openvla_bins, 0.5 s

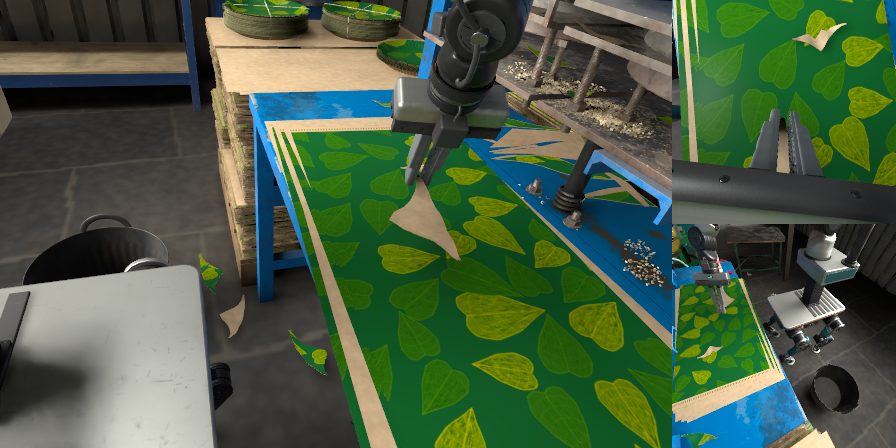R 122 -72 647, -8 46 88, 100 7 5, 12. Camera 1122, 9 -79 -60

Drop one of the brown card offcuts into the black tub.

44 96 157 132 128 128 21
